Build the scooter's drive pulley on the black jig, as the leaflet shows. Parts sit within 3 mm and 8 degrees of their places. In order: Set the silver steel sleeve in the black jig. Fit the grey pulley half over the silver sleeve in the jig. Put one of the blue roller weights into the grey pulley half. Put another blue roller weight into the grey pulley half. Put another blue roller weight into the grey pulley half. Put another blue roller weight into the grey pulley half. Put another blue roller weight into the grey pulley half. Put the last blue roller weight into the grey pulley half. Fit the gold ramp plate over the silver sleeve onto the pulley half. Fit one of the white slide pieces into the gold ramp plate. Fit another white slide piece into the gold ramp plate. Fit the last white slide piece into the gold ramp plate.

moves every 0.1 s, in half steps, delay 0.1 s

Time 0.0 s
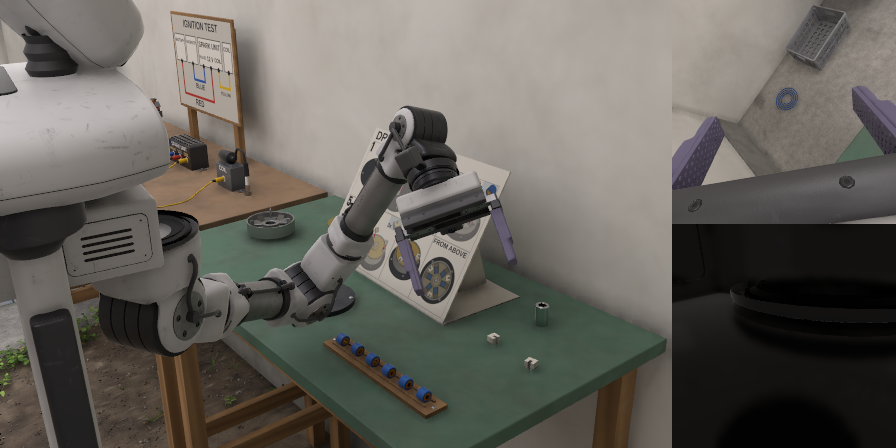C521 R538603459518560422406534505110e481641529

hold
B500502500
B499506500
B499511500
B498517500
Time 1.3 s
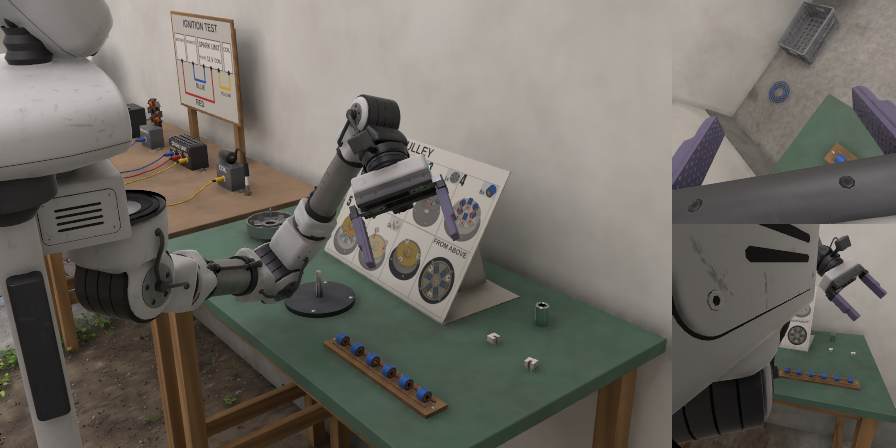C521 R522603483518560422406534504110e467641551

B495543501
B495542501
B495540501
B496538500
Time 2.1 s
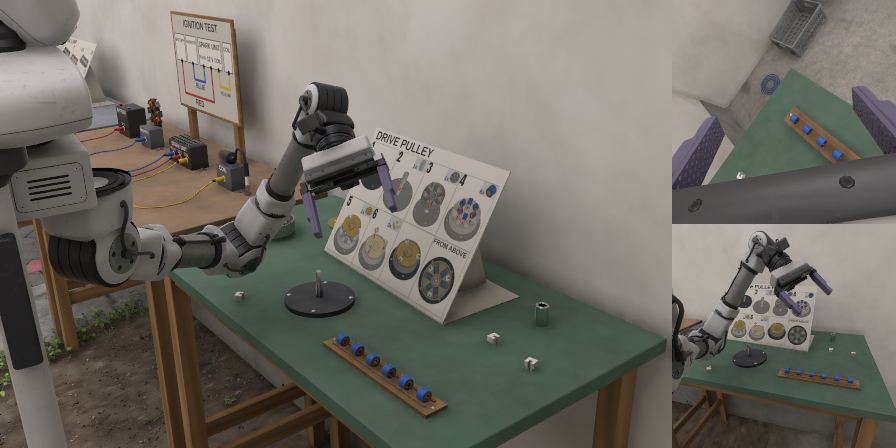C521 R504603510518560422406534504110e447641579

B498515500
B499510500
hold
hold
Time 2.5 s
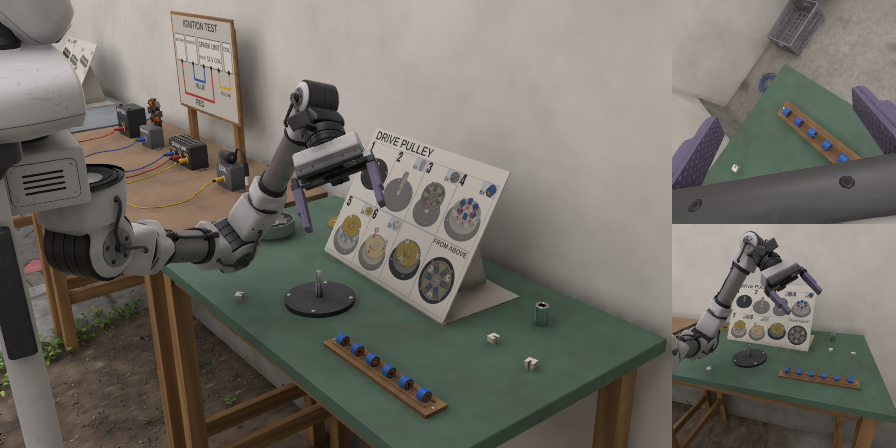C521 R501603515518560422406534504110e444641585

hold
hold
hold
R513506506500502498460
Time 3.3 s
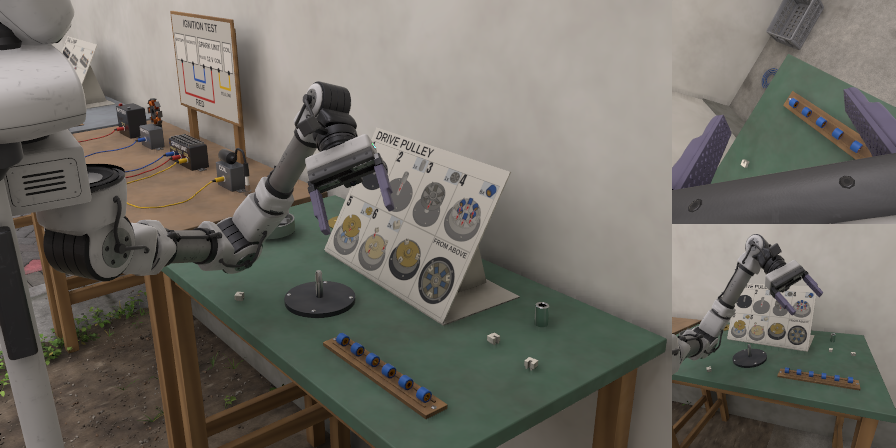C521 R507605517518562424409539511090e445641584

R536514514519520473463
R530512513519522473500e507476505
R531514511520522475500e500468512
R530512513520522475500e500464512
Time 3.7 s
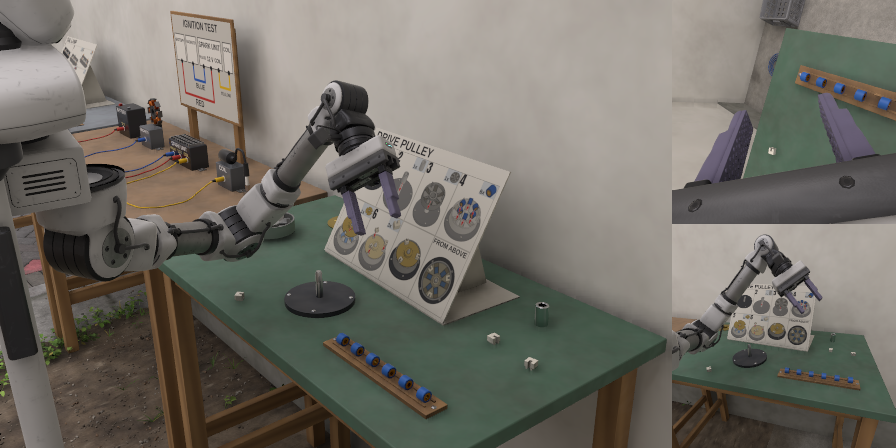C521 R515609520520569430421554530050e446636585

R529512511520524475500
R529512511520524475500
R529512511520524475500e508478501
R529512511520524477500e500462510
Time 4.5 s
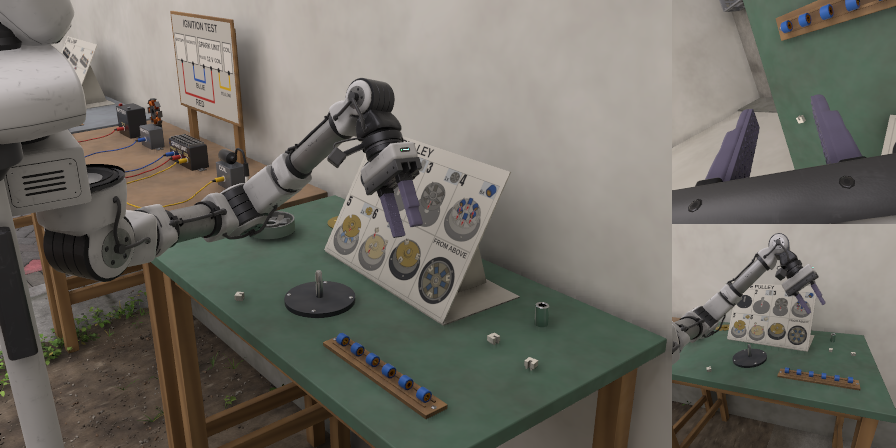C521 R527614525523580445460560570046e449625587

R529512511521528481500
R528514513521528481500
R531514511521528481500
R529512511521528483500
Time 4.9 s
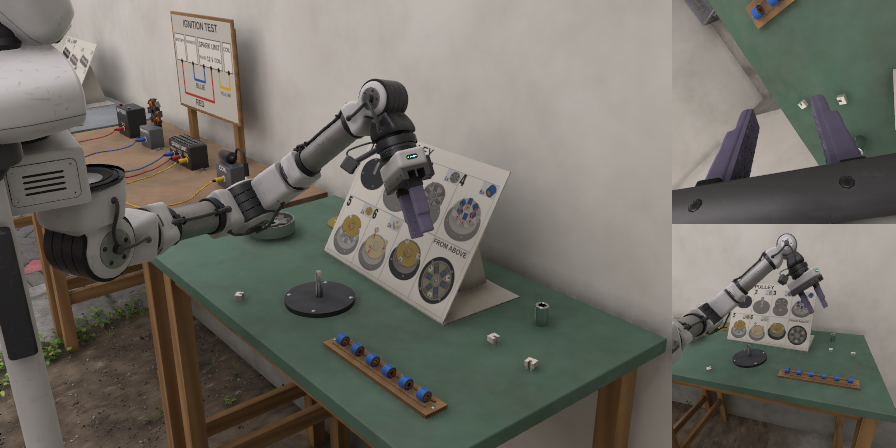C521 R533617528524585453484551584046e453622585

R529512511521530483500e513480494
R529512511521530485500
R531512511521530485500
R531512511523530486500
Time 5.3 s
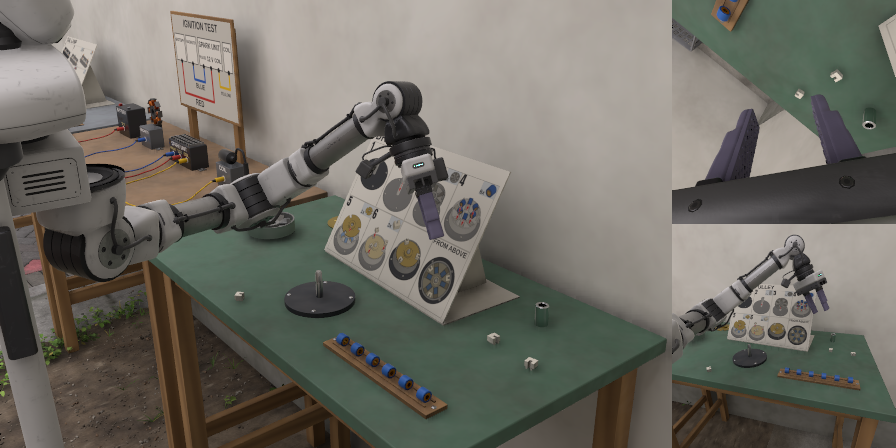C521 R539619530524589461508538592046e456619584

R529512511522530488500
R529512511522530488500
R528512513522530488500
R528512513522532490500
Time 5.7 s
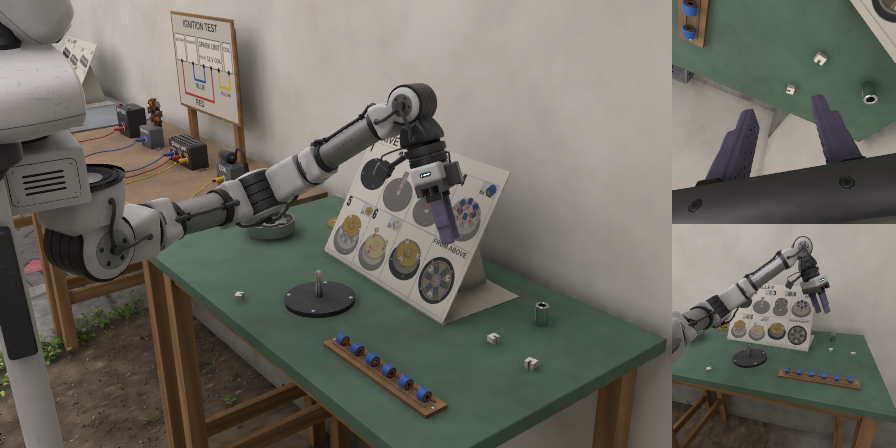C521 R545622532525592470532521592046e459616581

R529512511522532492500
R529514511522532492500e512478492
R529514511522532492500
R529512511522532492500
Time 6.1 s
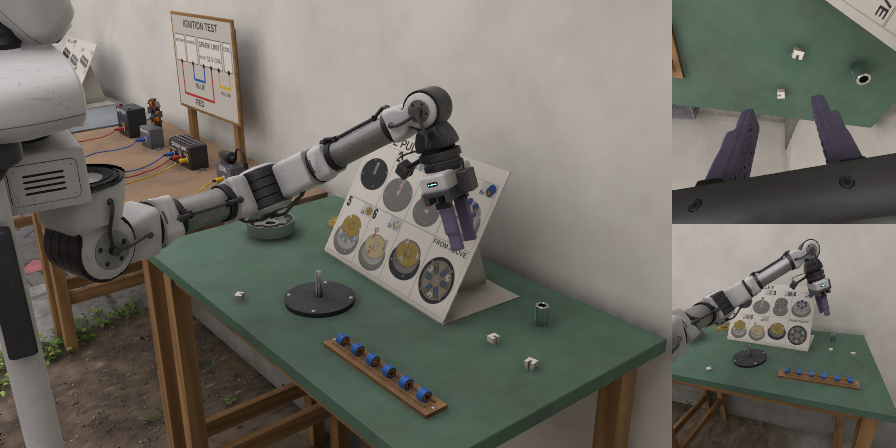C521 R551625535526594479554504584046e462612579

R529512511521532493500
R529514511521532495500
R529514511521532495500
R529514511523532496500
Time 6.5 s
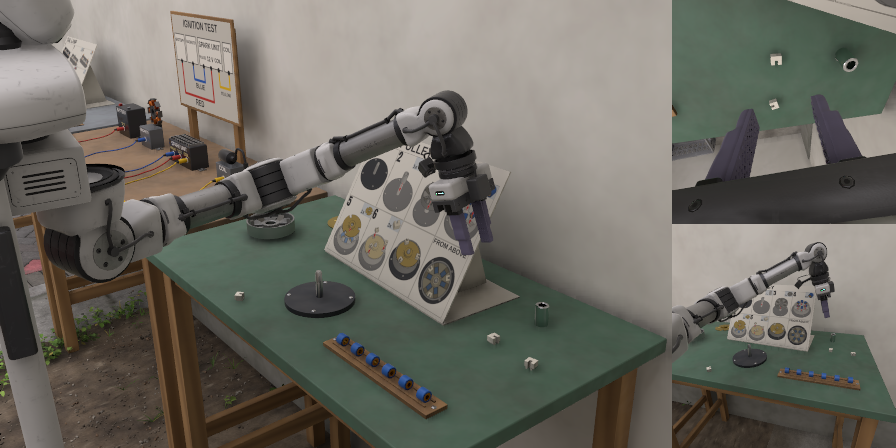C521 R557628537525596488572489568046e465609576

R528514513523532496500
R529514511523534498500
R528516513522534500500
R529514509522532500500
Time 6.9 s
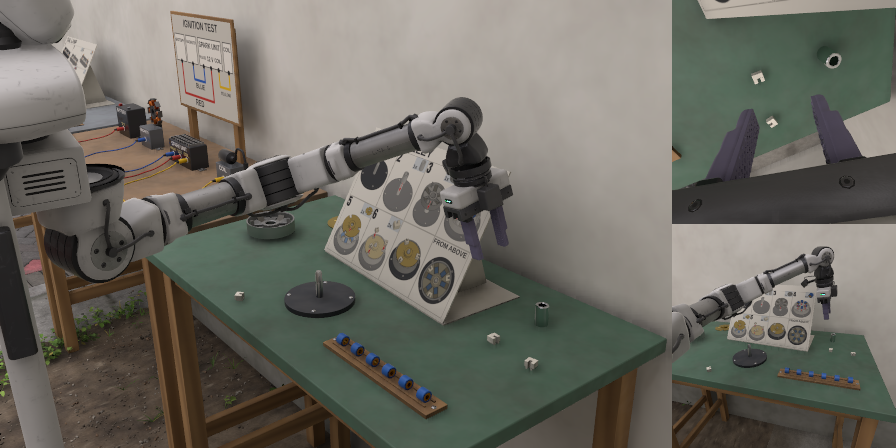C521 R563631539526597498586478546046e469606573

R527514511522532500500e513482484
R527516511520534501500
R526516513522532504500
R529516511522532504500
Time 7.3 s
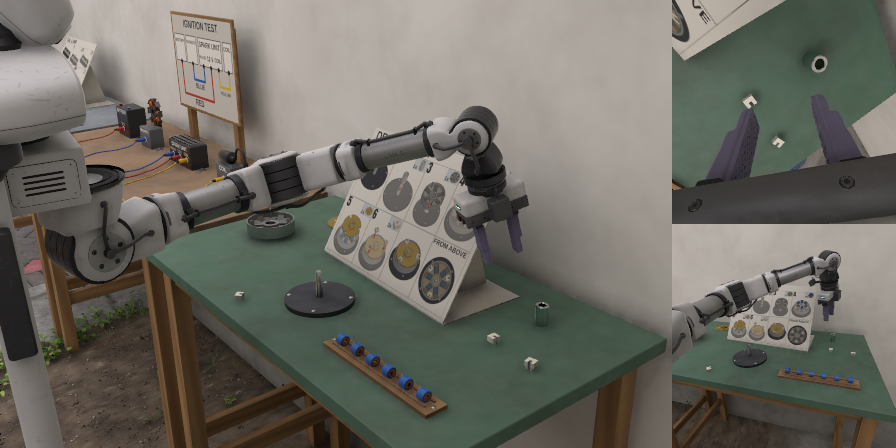C521 R569634542525597507594474520046e472603569

R527516509522534504500
R527518511522534504500
R527518511521532506500
R527518511521532508500
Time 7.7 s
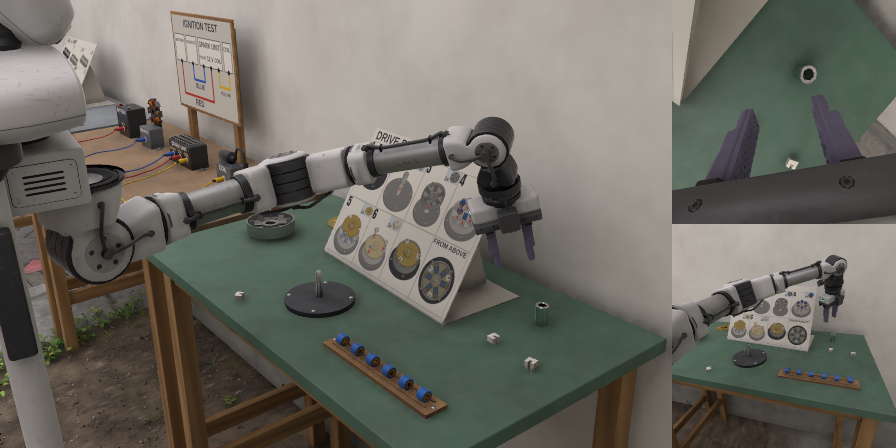C521 R575638544525595516597476493046e476602564

R525518508521532508500
R525520508521532508500
R525522510521532508500
R527526511523532510500
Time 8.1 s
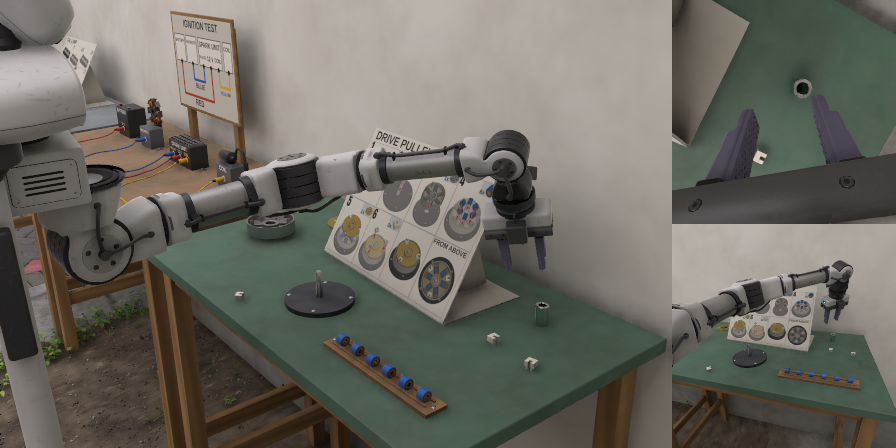C521 R580642546524594525593485467046e480601558

R529532511521530510500
R527542511519526509500
R525550510515520509500
R517544507507512505500
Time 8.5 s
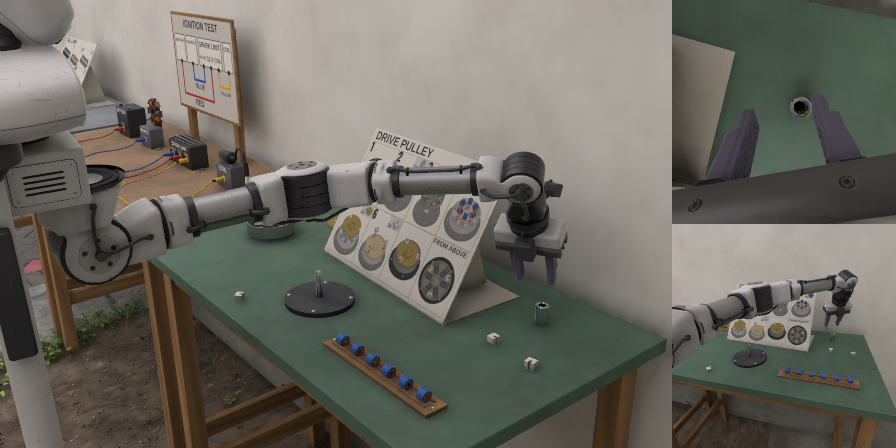C521 R586649548523591534585498447046e484603551

R508532501
hold
R500504500
hold
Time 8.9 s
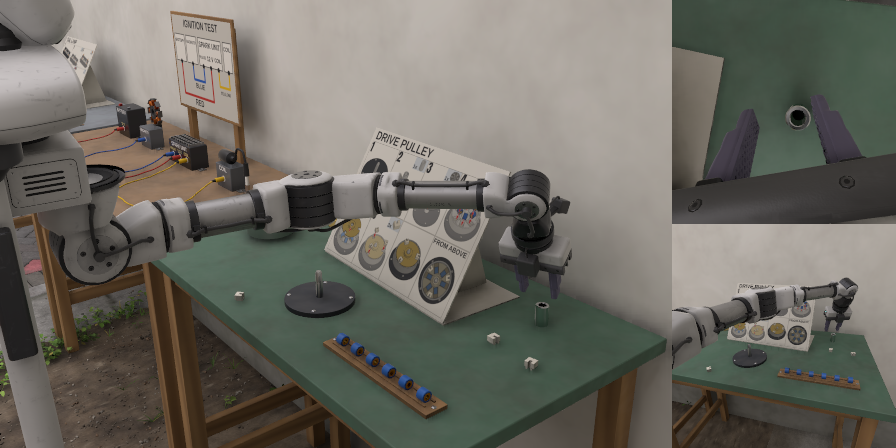C521 R587655549523591535583500444046e485606548

hold
R503510492
R506524487
R506542487
R503550492502500500500
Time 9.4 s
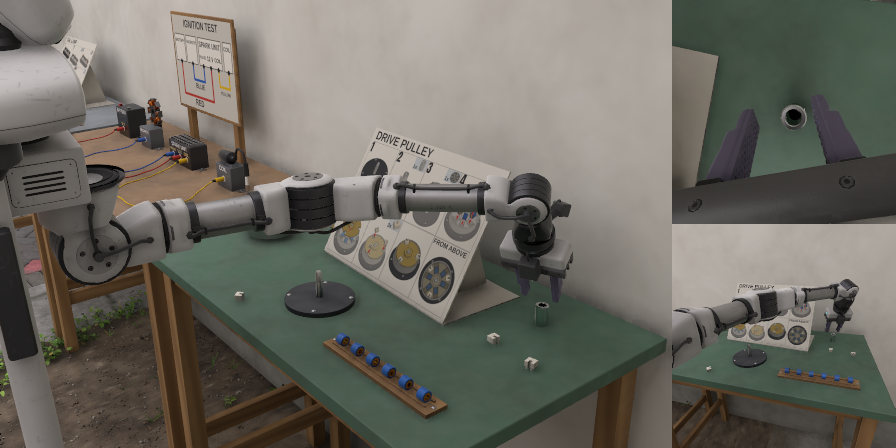C521 R588657547523591534583500444046e486608547

R503544496
R500528498
R500514500
hold
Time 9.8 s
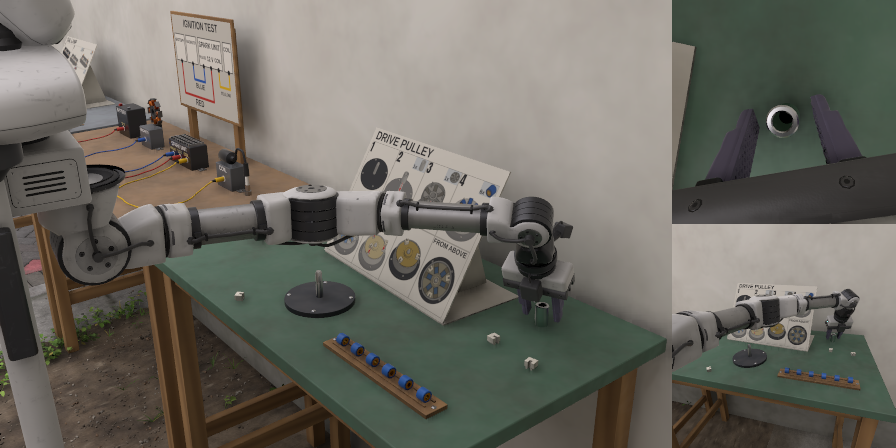C521 R589666546523591535583500444046e486612545

hold
R500500500500500500468
hold
hold
hold
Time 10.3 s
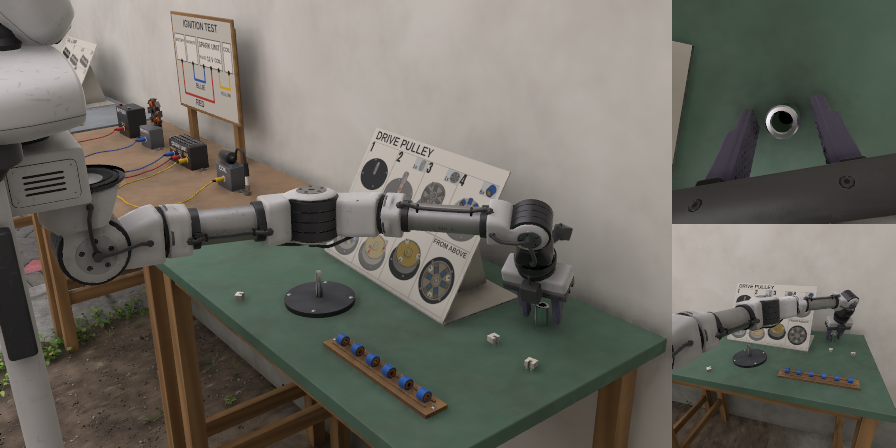C521 R589667546523591535583500444045e486612545

hold
hold
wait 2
R500486500
R498468500
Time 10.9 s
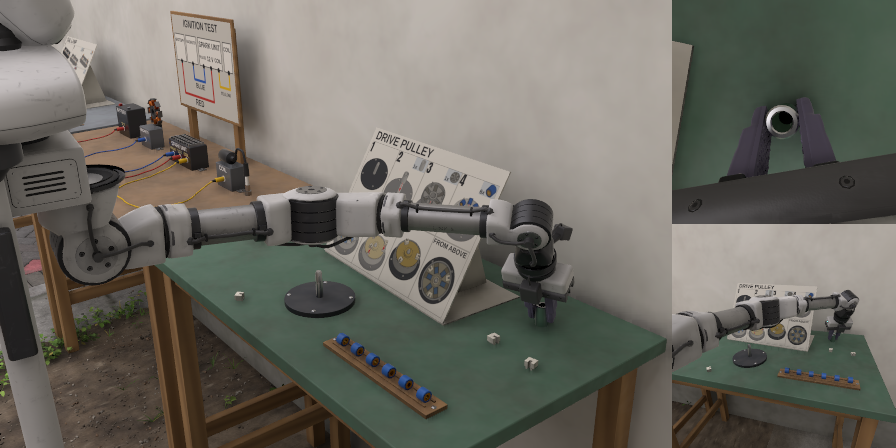C521 R589667546523591535583500444023e486612545

R490442498e493466519
R477422494500502500500
R451420492500506500500
R427432488500508500500
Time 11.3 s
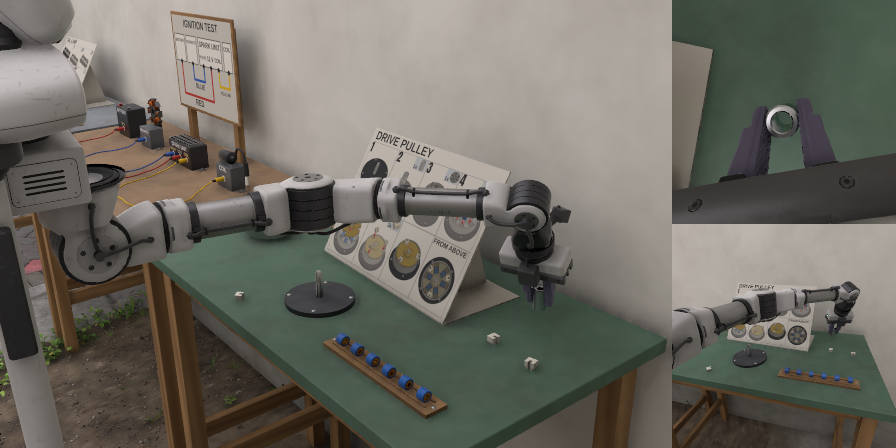C521 R586656546524591535583500444023e485607549

R408452491500508502500
R396472490500508502500e441490585
R392488494500508502500e433492582
R389498499498508502500
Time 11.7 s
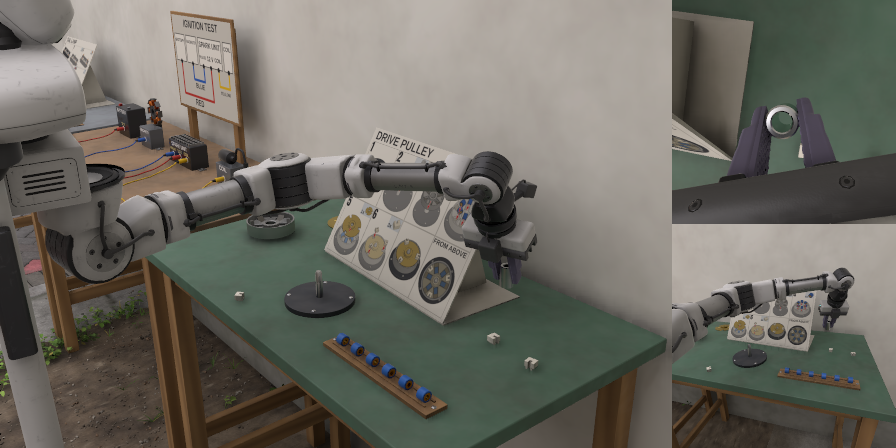C521 R569645544526590534579500439023e474603567

R387504507500510502500
R389500512500510502500
R391502518500508502500
R392502524500508502500
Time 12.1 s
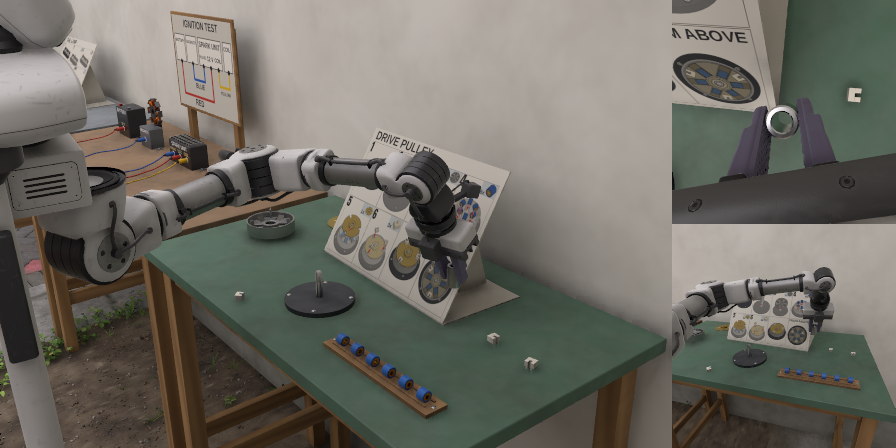C521 R546644545529590532575500434023e458604583

R393502531498508502500e407506555
R396502537498508502500
R399502544500508502500
R401502548500510502500
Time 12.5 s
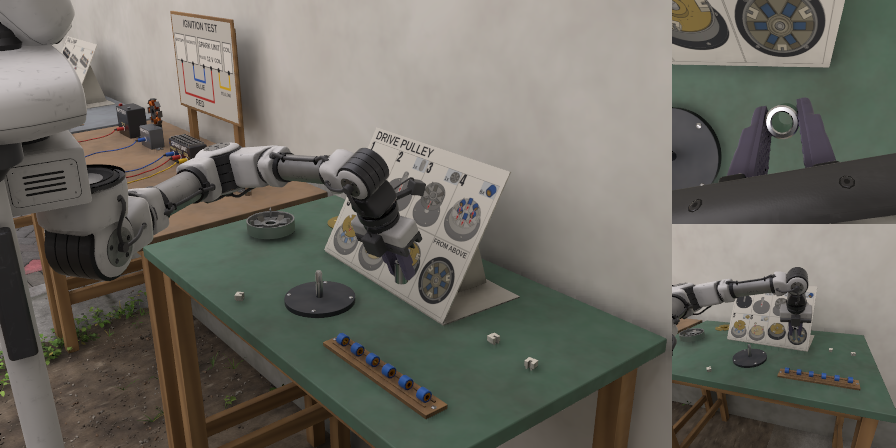C521 R524644551530591530571499429023e439605594

R404502555500510502500
R407502559498508502500
R412504562500508502500e374514515
R420506564500508500500e378516504
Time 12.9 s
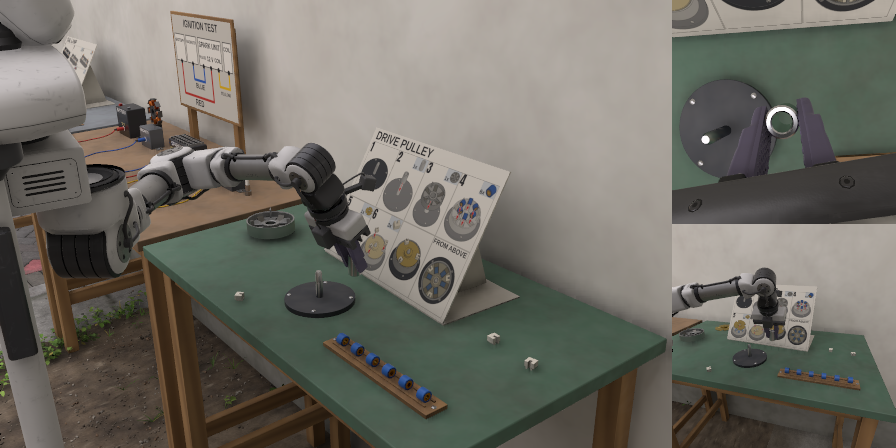C521 R503645562532591528566500425023e414609601

R433510558e391520498
R447512550e412520493
R466514533500500502500
R483512517
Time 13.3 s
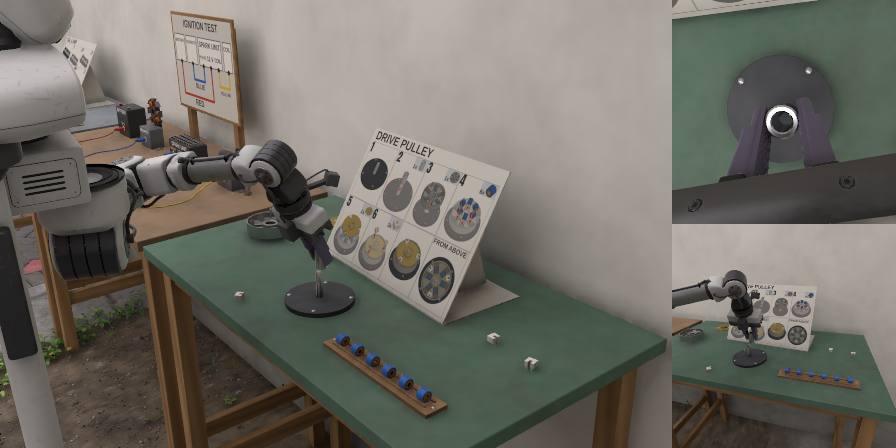C521 R489646574533591526563500422023e391613601

R493508507
hold
hold
hold
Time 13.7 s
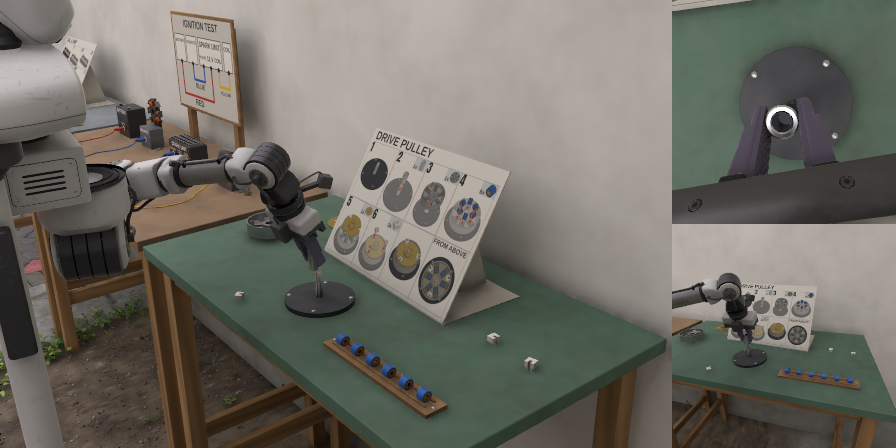C521 R486648577532591526563500422023e387614600

R508504499
R516510501
R514516500
R506518499
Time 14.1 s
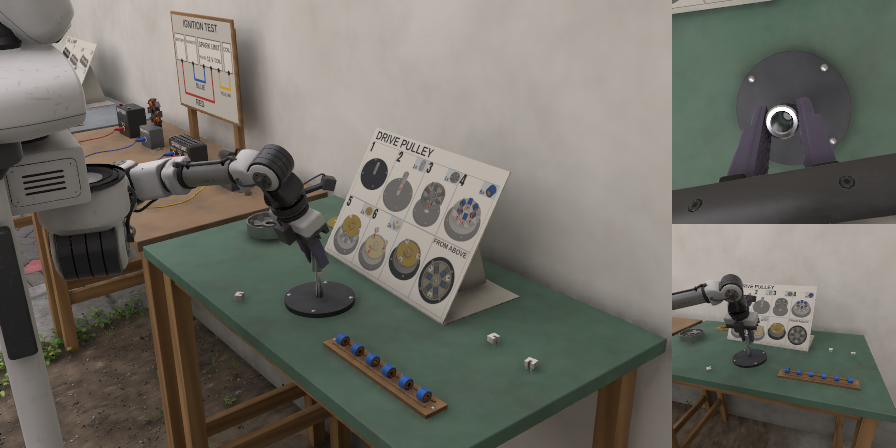C521 R488650577532591527563500422023e389615601

R500522500498500500500
R500530500
R502534500
R502534500
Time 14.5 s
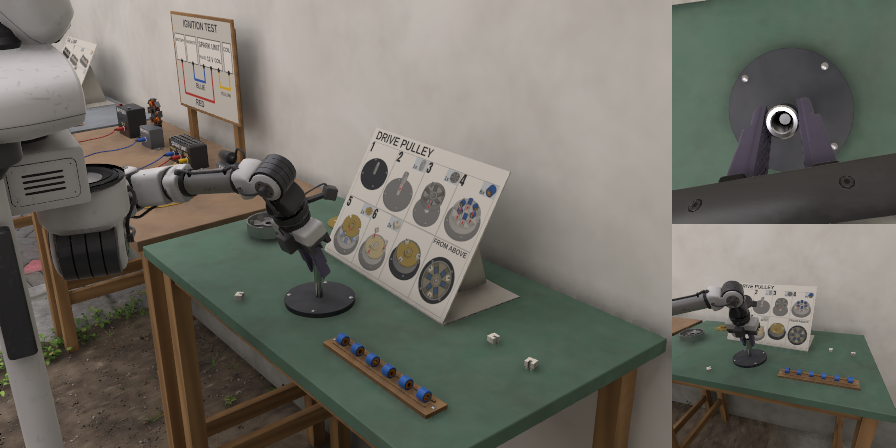C521 R488655577532591526563500422023e389617600

R502534500
R502536502
R502528502
R502518500
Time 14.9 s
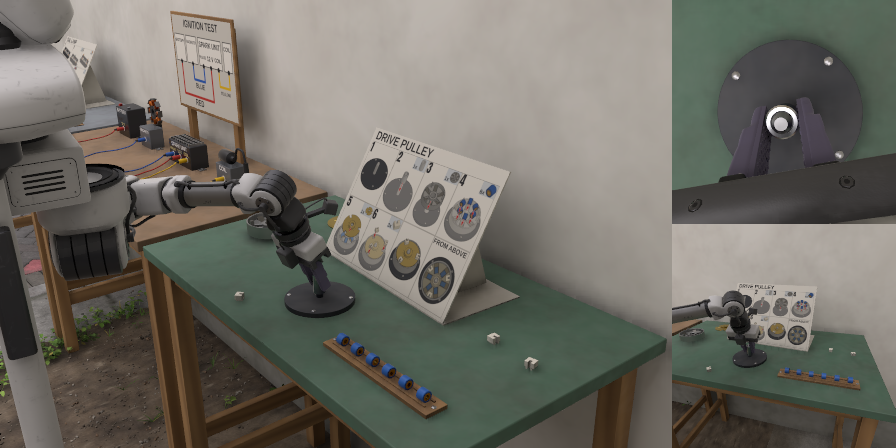C521 R488662577532591526563500422023e388621600

R502508500
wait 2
R502502502500500500510
R502502502500500500509
hold
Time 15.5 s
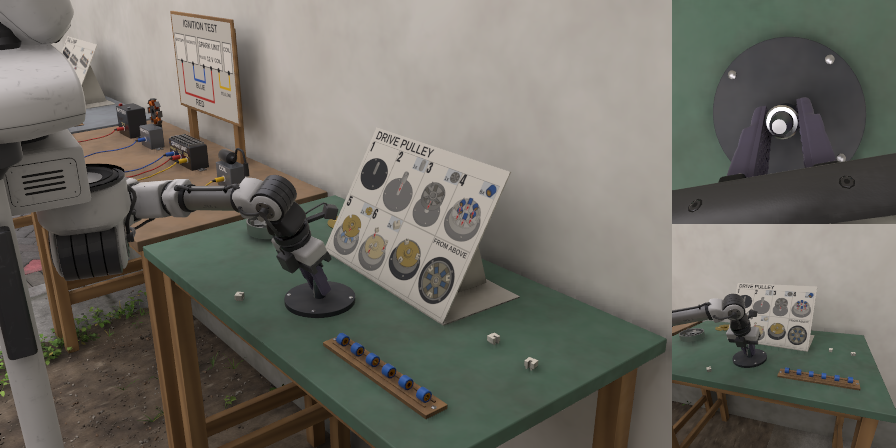C521 R488664577532591526563500422023e387623599

hold
hold
hold
hold
hold
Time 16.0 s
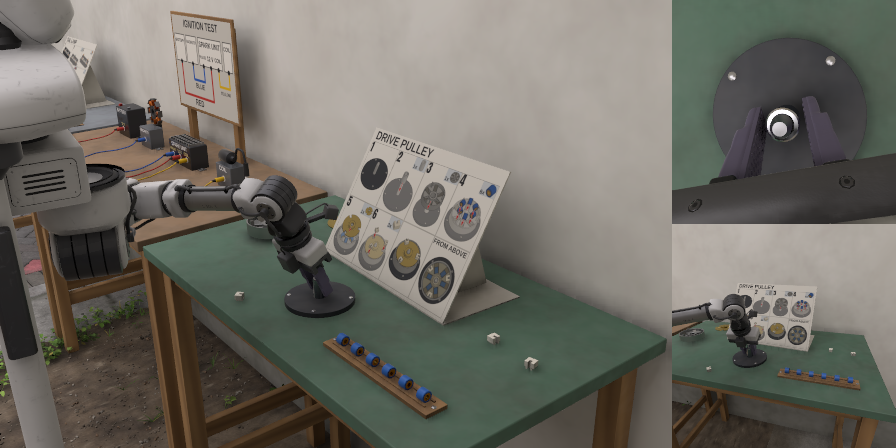C521 R489664577532591526563500422032e387623599

R500486500
R500468500
R500444500
R499428504
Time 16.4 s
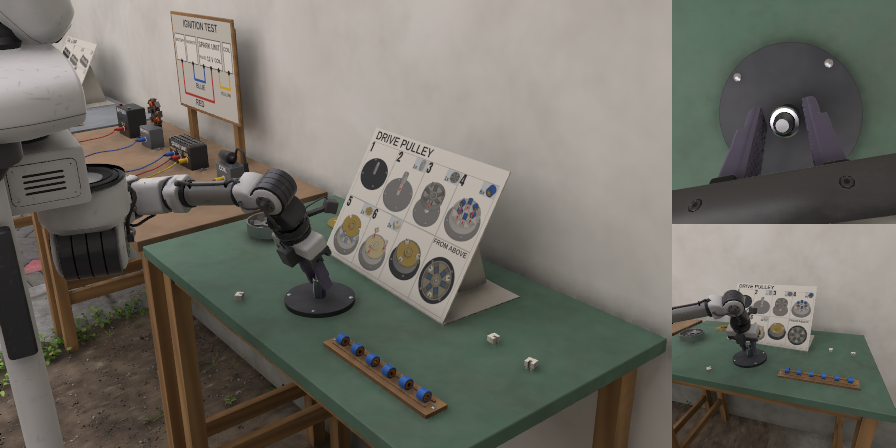C521 R489659577532591526563500422032e388621600

R492430525500494500500
R481444552500486500524
R470464580500476500500
R465480598500468500500e455488492
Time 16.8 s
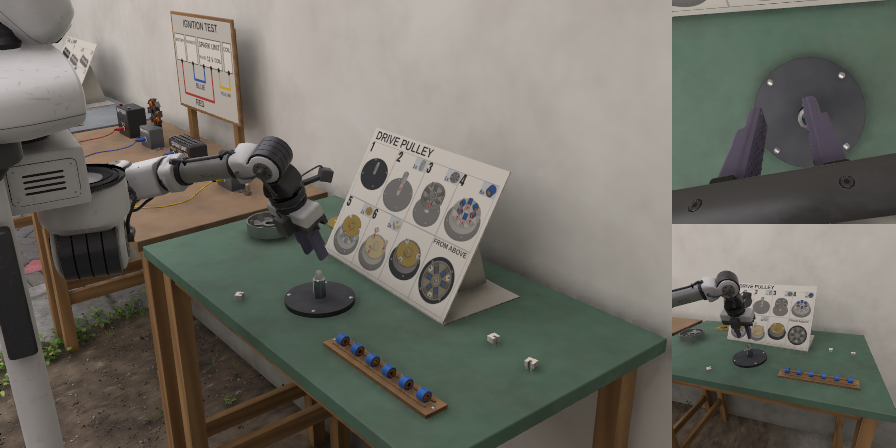C521 R486646584531591528568500427032e386614600

R462492607500464500500e455486490
R459496609502464502500e463492492
R459500609502466502500e469498493
R462500607502466500500e477500492
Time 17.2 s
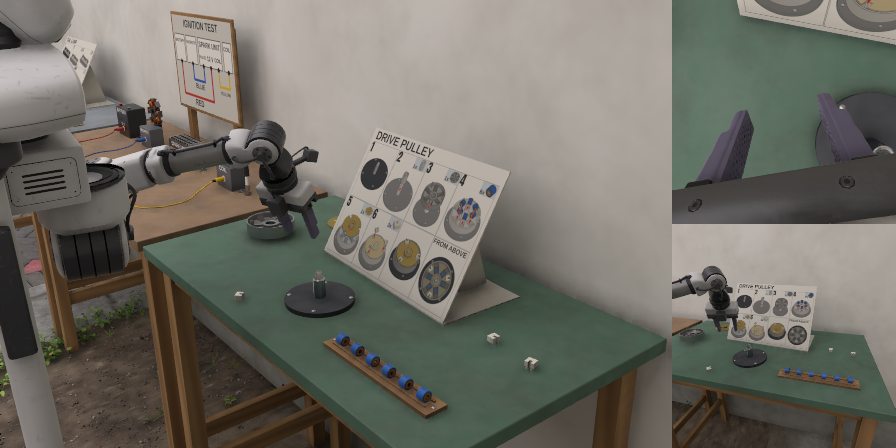C521 R478644607522591535584500446056e378612598

R462498607502466500500e481498495
R460500607502464500500e490494496
R460502607500464500500e496498499
R462498607502466500500e502492500
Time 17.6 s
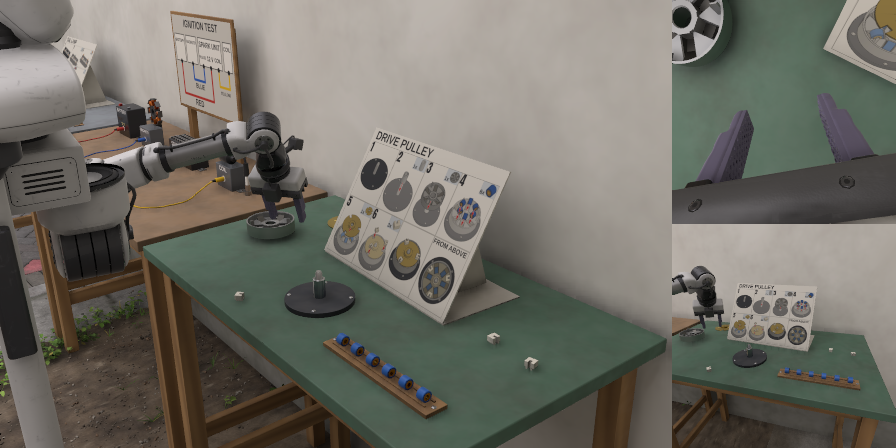C521 R470644629512591539595500469056e374612597

R462502607502466500500e510490504
R462502607502466500500
R462510607502466500500
R465514601502468500500
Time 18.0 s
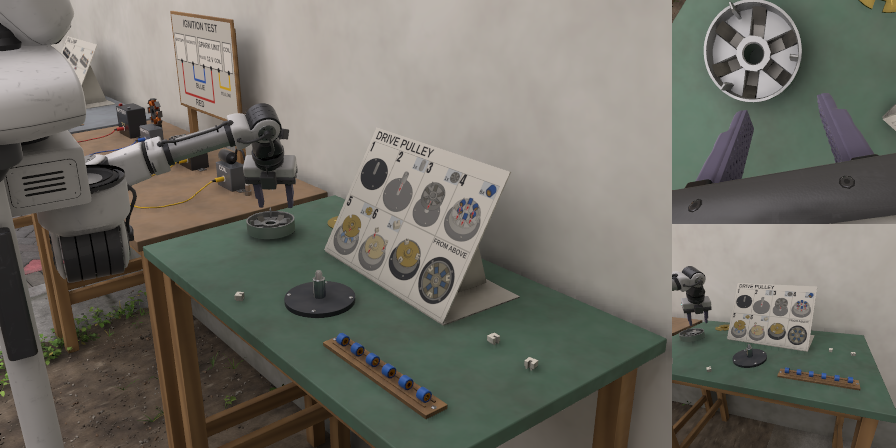C521 R461645652502591541600501494056e375610598

R470526584502478500500
R479532563502488500500
R490530537
R495526515
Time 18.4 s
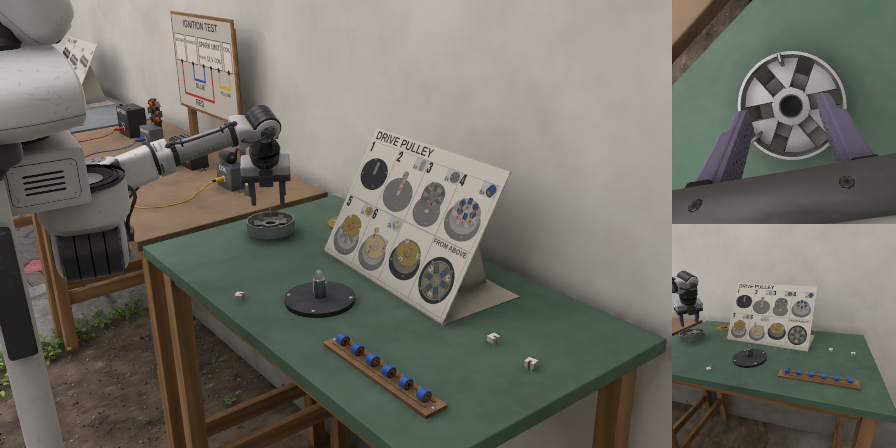C521 R455651669496591541600501508056e380612599

hold
R500504500
hold
hold
R504512499e502502500
